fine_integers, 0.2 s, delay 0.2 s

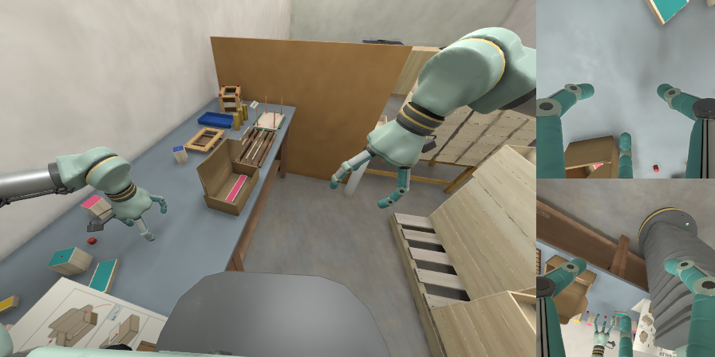R 400 -187 337, 1 26 -97, -97 22 5, 112, tips 0 -64 147, 55 32 147, -56 33 147. L 387 397 136, 3 7 -100, -10 99 7, 92, tips 0 54 147, 47 -27 146, -47 -27 147. Base. Head 3 45. Camera 107 5 634, 71 4 -71, 5 -100 0
40026,-18713,33655,-18410,23122,2935,11243,0,-6406,14682,5507,3218,14680,-5595,3268,14692,38675,39707,13606,-1508,31073,1095,9189,0,5389,14652,4677,-2668,14631,-4684,-2706,14670,0,0,0,513,7807

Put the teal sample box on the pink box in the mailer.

39978,-18671,33672,-18406,23114,2934,11254,0,-6367,14674,5478,3294,14756,-5619,3299,14697,30979,48697,13824,-3416,31224,1035,9248,0,5415,14652,4713,-2677,14632,-4720,-2717,14670,8,-5,0,488,7811
